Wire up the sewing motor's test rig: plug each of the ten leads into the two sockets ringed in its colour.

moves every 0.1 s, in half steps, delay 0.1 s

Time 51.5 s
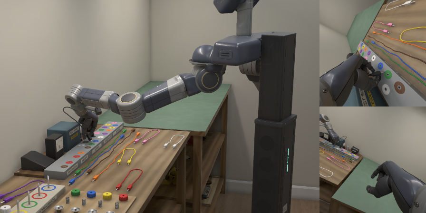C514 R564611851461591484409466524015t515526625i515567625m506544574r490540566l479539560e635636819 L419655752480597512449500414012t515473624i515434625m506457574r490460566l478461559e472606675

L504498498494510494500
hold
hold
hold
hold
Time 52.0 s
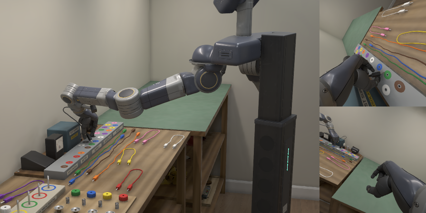C514 R564611851461591484409466524015t515526625i515567625m506544574r490540566l479539560e635636819 L420655752485598510444500417012t515473624i515434625m506457574r490460566l478461559e470603681

hold
L502500500500500498500
L502502500t500496500i500504500
L502500500t500495500i500505500
Li501505500
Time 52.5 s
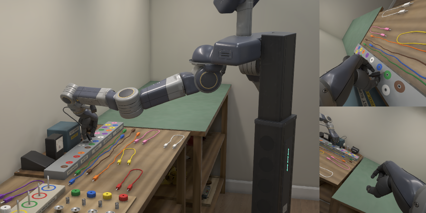C514 R564611851461591484409466524015t515526625i515567625m506544574r490540566l479539560e635636819 L420655752486599510444500417012t515472624i515434625m506457574r490460566l478461559e470603682

Lt500496500i501505500
Lt500496500i501505500
Lt500496500i500505500
Lt500498500
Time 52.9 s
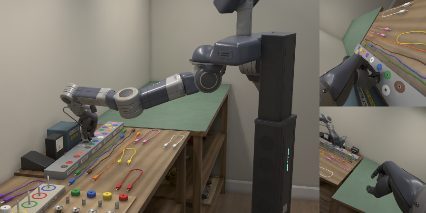C514 R564611851461591484409466524015t515526625i515567625m506544574r490540566l479539560e635636819 L420655752486599510444500417004t515467624i516440626m506457574r490460566l478461559e470603682

Lt501490497i502510496m500500499r500500499l500500499
Lt502479492i504520491m500500497r500500497l501500498
Lt503471487i505527486l501499497
Lm500500497r500500497
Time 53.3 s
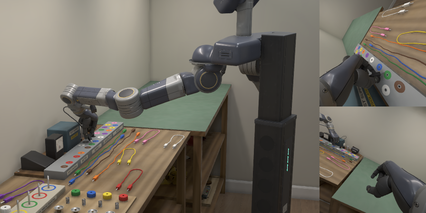C514 R564611851461591484409466524015t515526625i515567625m506544574r490540566l479539560e635636819 L420655752486599510444500417000t515465624i517443625m506457573r490460565l479461559e470603682

Li503528486m500500497r500500497l501499497
Lt506473488m500500497r500500497
Lm500500497r500500497l500500498
Lm500500497r500500497l500500498
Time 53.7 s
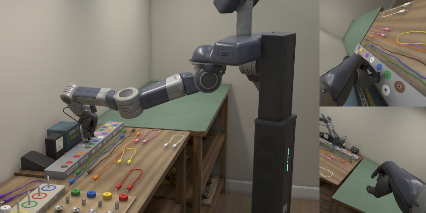C514 R564611851461591484409466524015t515526625i515567625m506544574r490540566l479539560e635636819 L420655752486599510444500417000t513463624i517443625m506456569r490460561l479460555e470603682

hold
Lm500500497r500499498l500499498
hold
Lm500500497r499499498
hold
L502496498t506472487m500499498r500499499l500499499
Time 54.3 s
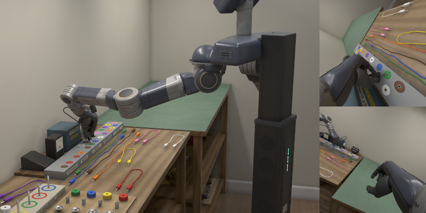C514 R564611851461591484409466524015t515526625i515567625m506544574r490540566l479539560e635636819 L420655752486599510444500417000t514464624i517443625m506456564r490459557l479459552e470603682

L502494498
L502486498
L502478498502498502500t507473488r499498499e498488490
L500480496506494508500
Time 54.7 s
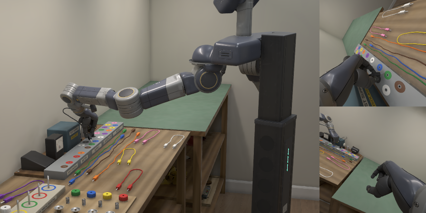C514 R564611851461591484409466524015t515526625i515567625m506544574r490540566l479539560e635636819 L420654752486599510444500417000t514463624i517443625m506455563r490458556l478458551e470603681

L502488496512492514500
L502494498516490520500
L502498498516486522500
L502500498516486524500
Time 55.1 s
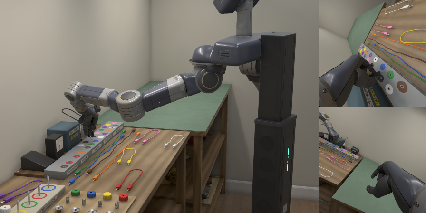C514 R564611851461591484409466524015t515526625i515567625m506544574r490540566l479539560e635636819 L419651752475596516449501414000t517464624i517443625m506455563r490457556l478458551e473605673

L502502500516486524500
L502502500516486524500e532530460
L502502500516486526500
L502500500514486526500
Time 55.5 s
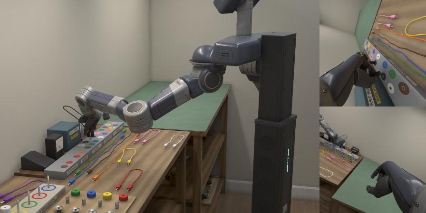C514 R564611851461591484409466524015t515526625i515567625m506544574r490540566l479539560e635636819 L419651752457587523458503409000t517464624i517443625m506455563r490457556l478458551e480612663

L502500500514486526500
L502502500512486526500
L500504502512486526500
L500502502512486526500t503472487i505527486
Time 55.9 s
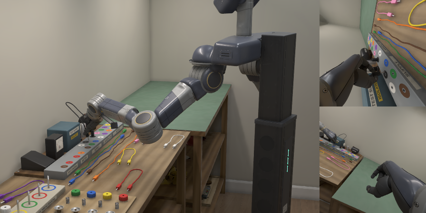C514 R564611851461591484409466524015t515526625i515567625m506544574r490540566l479539560e635636819 L418651753440576526466505406000t517464624i517443625m506455563r490457556l478458551e488620657

L502502500510488522500e528524492
L504500500506492514500
L502498500502496508500
hold
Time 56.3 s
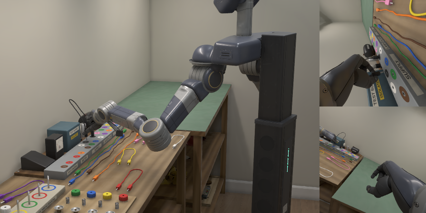C514 R564611851461591484409466524015t515526625i515567625m506544574r490540566l479539560e635636819 L418651753425561524475508404000t517464624i516443625m506455563r490457556l478458551e494626655

hold
hold
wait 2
L500502496
L498502494
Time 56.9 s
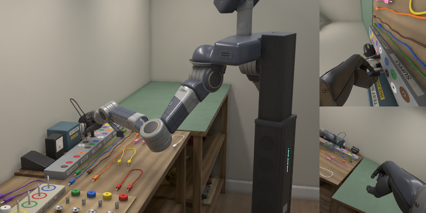C514 R564611851461591484409466524015t515526625i515567625m506544574r490540566l479539560e635636819 L417651753424560524475507403000t517464624i516443625m506455563r490457556l478458551e494626655

L496502492t502473488
L496502492
L498504494
L500506498
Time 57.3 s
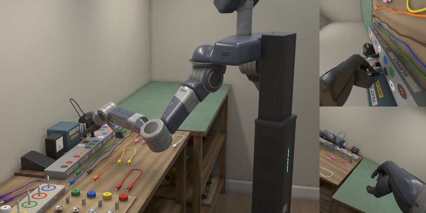C514 R564611851461591484409466524015t515526625i515567625m506544574r490540566l479539560e635636819 L416652752424560524475507403000t516464624i516443625m506455563r490457556l478458551e495626655

L502506500
L504506500
L504504500
L502504500
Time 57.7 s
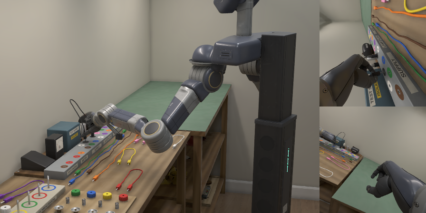C514 R564611851461591484409466524015t515526625i515567625m506544574r490540566l479539560e635636819 L417654752424560524475507403000t516464624i516443625m506455563r490457556l478458551e495627655

L504502500
L506500500
hold
hold
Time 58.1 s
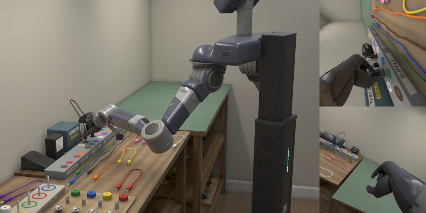C514 R564611851461591484409466524015t515526625i515567625m506544574r490540566l479539560e635636819 L417654752424560524475507403000t515464624i516443625m506455563r490457556l478458551e495627655

hold
hold
hold
L500504498492500484500t505462479i508538476
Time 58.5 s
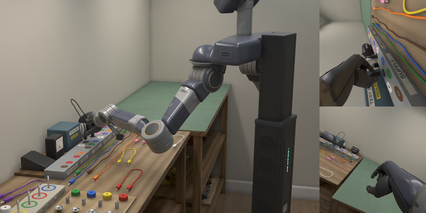C514 R564611851461591484409466524015t515526625i515567625m506544574r490540566l479539560e635636819 L417654752424560524475507403000t515464624i516443625m506455563r490457556l478458551e495627655

L496508498486502468500t507457474i510542471
L494510498484502462500t507456473i510544469
L496510496484500464500
L498506496488500476500t508459474i511547467
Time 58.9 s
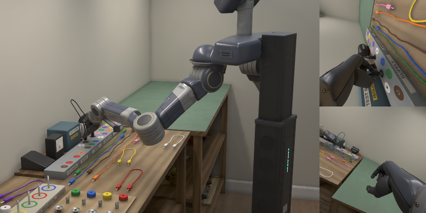C514 R565611851461591484409466524015t515526625i515567625m506544574r490540566l479539560e635636819 L417656752439577518475504403000t514460623i516441626m506455563r490457556l478458551e488621658

Lt508460474i511547468
hold
hold
L502506496
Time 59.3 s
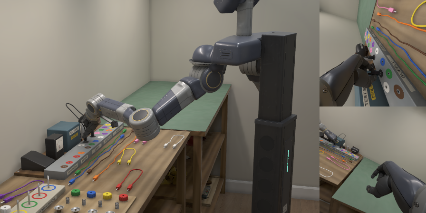C514 R564611851461591484409466524015t515526625i515567625m506544574r490540566l479539560e635636819 L417656752444582516476502403000t514459622i515439626m506455563r490457556l478458551e484617660

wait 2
L502504498t508462475i511548469
L504500502500500500500t505473486i507537481m500500502r500501502l500501501
L504494504t502495498i502515495m500501505r500502507l501502505e494490500
L504486504498500500500t501509502i500499500m500501510l501503506
L504478500t501510502i500496500m500501506l501502506
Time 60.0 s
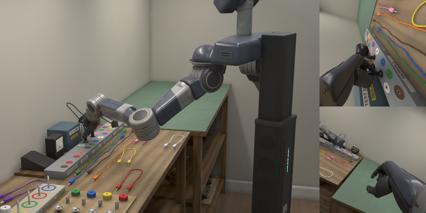C514 R564611851461591484409466524015t515526625i515567625m506544574r490540566l479539560e635636819 L417656753444582516476502403000t514461623i516440626m506456565r490458558l478459553e484617659

L504474498498500500500t500508501i499495500r500500502
L502482496m500500502r500500502
L502490498t500501500i500499500r500500502l500500501
Lt500499500m500500502l500500501
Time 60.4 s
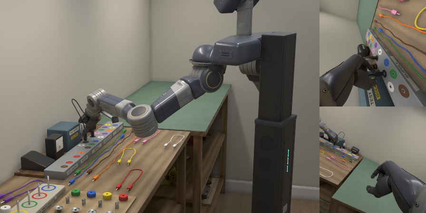C514 R565611851461591484409466524015t515526625i515567625m506544574r490540566l479539560e635636819 L417652752444582514476501403009t515471625i515437626m507457571r490459564l479461558e483614659

Lm500500502r500500501
Lt500494500i500505500r500501501
Lt500494500
Lt500494500i500506500
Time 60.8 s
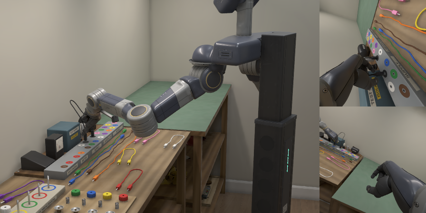C514 R564611851461591484409466524015t515526625i515567625m506544574r490540566l479539560e635636819 L417651753445582514476501403007t515469625i516437626m507457574r490459565l478461559e483614659

Lt500494500i501506500
Lt500495500i501506500
Lt500494500i501504500
Lt501492497i502509497m500500499
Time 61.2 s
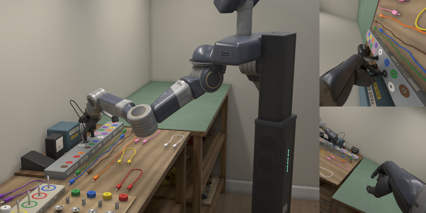C514 R564611851461591484409466524015t515526625i515567625m506544574r490540566l479539560e635636819 L417651753444582514476501403000t515463625i516443626m507457574r490460566l478461559e483614659

Lt502483493i503517492m500500497r500500497l501499498
Lt503474489i505527488
L502508498t502477491i504523491m500500497r500500497l501499497
L502514496t501485495i502516495m500500497r500500497
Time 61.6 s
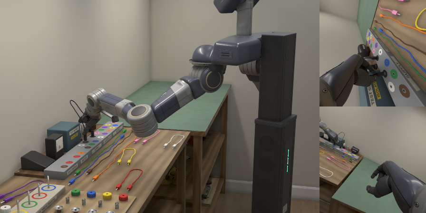C514 R564611851461591484409466524015t515526625i515567625m506544574r490540566l479539560e635636819 L417651753444582514476501403000t515461625i516445626m507457572r490460563l479461558e483614659

L502520494498500500500t502486496i503515495m500500497l500500498
L500526494t502484494i503517493m500500497r500500497l500500498
L498530494t503481493i503520492m500500497l500500498
L498534492t504479492i504522491m500500497r500499497l500499498
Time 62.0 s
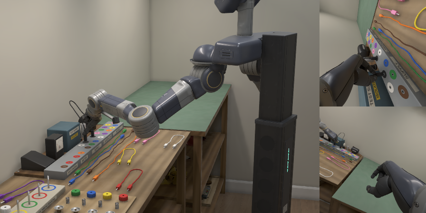C514 R565611851461591484409465524015t515526625i515567625m506544574r490540566l479539560e635636819 L418652753444581515476501403000t513461625i516445626m507457568r490460561l479460555e483615659

L498538492t503482493i501519492m500500497l500499498
L498532492t506483494i495517493m500499498
L492534492t509482494i500519492r500499499
L490538492t511480494i503520492m500499500
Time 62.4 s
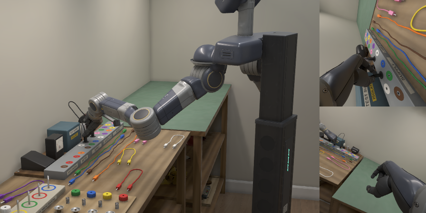C514 R565611851461591484409465524015t515526625i515567625m506544574r490540566l479539560e635636819 L419655752444581515476501403000t506461624i518445626m507457565r490459558l478459553e484617659

Lt512479493i503521491r500499500
L490534492t513479493i502522490
Lt514478493i504524490r500499500
Lt514477492i503525489m500500499r500499499l500499499
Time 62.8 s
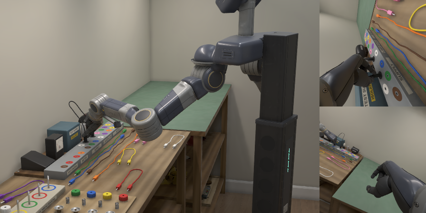C514 R566611851461591484409465524015t515526625i515567625m506544574r490540566l479539560e635636819 L419656752443581516476502403000t502460623i517445626m507455565r490458558l478459552e485618659

hold
Lt514476492i503526488
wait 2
Lt515479493i504523489
L488528494t514492498i501510495m500501504r500501502l501502502
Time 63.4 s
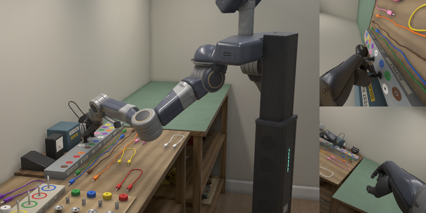C514 R565611851461591484409465524015t515526625i515567625m506544574r490540566l479539560e635636819 L419656752443581516476502403000t501460623i517445626m507455564r490457557l478458552e485618659

L492522496496500498500t513507501i499495498m500501509r500501505l501503504
L494514498498500498500t513512502i499490499m500500506r500502508l500501504
L500504498500500498500t515513503i499489500m500500503l500501503e498494496
L506484500502500502500t508506501i499494501m499500502r500501504
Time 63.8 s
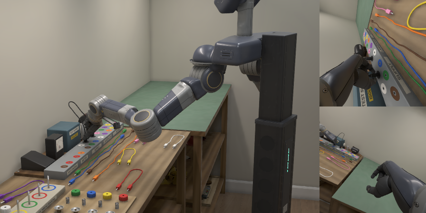C514 R564611851461591484409466524015t515526625i515567625m506544574r490540566l479539560e635636819 L418658752444581515476501403006t512468624i515438625m507456571r490459563l478461555e485618659

L516472498t502503500i500497500m499501503l500500502
L522464494t499501500m500500502r500500501l501500502
L524454492m500500502
L526442490500498496500l500500502
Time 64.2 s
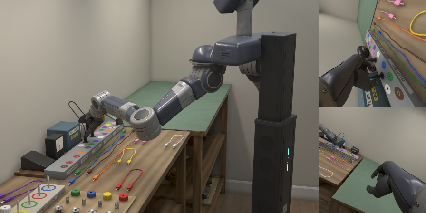C514 R565611851461591484409466524015t515526625i515567625m506544574r490540566l479539560e635636819 L422651751443581515476501403013t516473625i515433625m506457573r490460566l479461558e485616656

L526428484498492486500e488454482
L524418478496486476500l500500501e478438488
L522412468494480468500e478432490
L522416456494476460500e482434492
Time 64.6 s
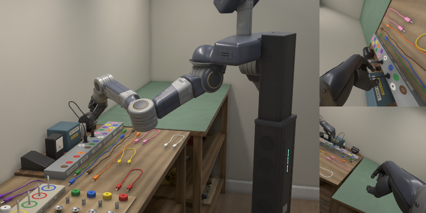C514 R564611851461591484409466524015t515526625i515567625m506544574r490540566l479539560e635636819 L427635747453588510484502401014t515473625i515433625m506457574r490460566l478461559e483607652

L522422442496476456500e494442484
L526430432498474456500e504452478
L530438424500474456500e514464472
L532448418502474456500e524472464
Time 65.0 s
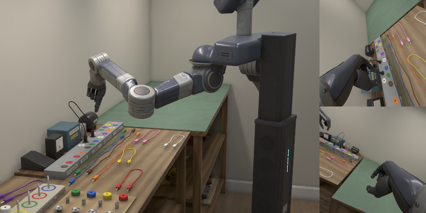C514 R564611851461591484409466524015t515526625i515567625m506544574r490540566l479539560e635636819 L434619734483598501504502400014t515473625i515433625m506457574r490460566l479461559e482594648

L534458414504474454500
L536464410506474454500
L536472410508474456500
L534482412512474458500e544506462
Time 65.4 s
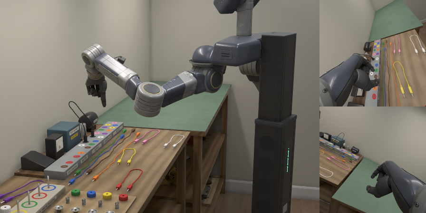C514 R564611851461591484409466524015t515526625i515567625m506544574r490540566l479539560e635636819 L443610715516599505524501403014t515473625i515433625m506457574r490460566l479461559e489590640

L532492418514474458500e548514464
L530500422516474458500e546522470
L526508432518474458500
L522514444518476460500
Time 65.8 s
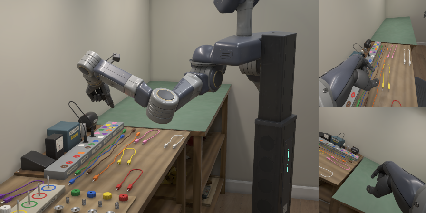C514 R564611851461591484409466524015t515526625i515567625m506544574r490540566l479539560e635636819 L450608698543587523544501410014t515473625i515433625m506457574r490460566l479461559e500594632

L518518458516480468500
L512520470514484476500
L508514484508490484500
L504506494504494494500
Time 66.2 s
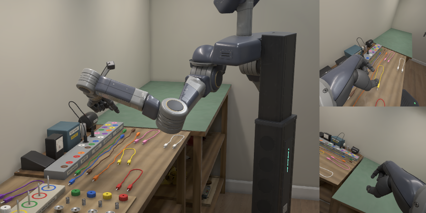C514 R564611851461591484409466524015t515526625i515567625m506544574r490540566l479539560e635636819 L454611690557572540557500418014t515473625i515433625m506457574r490460566l479461559e507602629

R502500500
L502498500500500500500
hold
hold
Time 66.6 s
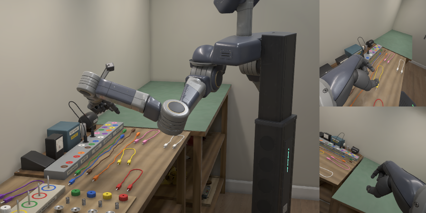C514 R564611851461591484409466524015t515526625i515567625m506544574r490540566l479539560e635636819 L454611690558570541558500419014t515473625i515433625m506457574r490460566l479461559e508603629

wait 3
L504500500
hold
hold
L502498500
hold
B500501500
B497507500
